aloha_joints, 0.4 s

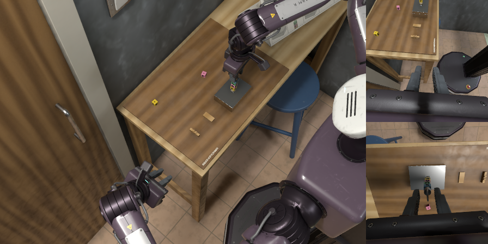R joints 121 35 -117 108 -74 21 157, 460 -147 151, 0 0 -100, -6 100 0, 29. L joints 51 83 -44 108 -77 39 30, 413 268 171, 0 -71 -70, -100 1 0, 22. Torso joints 691. Base. Camera 110 508 1361, 28 -31 -91, -77 -64 -2
[0.884, 1.449, -0.766, 1.890, -1.338, 0.675, 0.528, 0.20, 2.111, 0.608, -2.042, 1.889, -1.295, 0.368, 2.743, 0.26, 0.691, 0.000, 0.000, 0.000]

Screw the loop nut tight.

[0.883, 1.449, -0.766, 1.890, -1.338, 0.675, 0.528, 0.20, 2.175, 0.577, -2.126, 1.896, -1.224, 0.407, 2.048, 0.26, 0.691, 0.000, 0.000, 0.000]
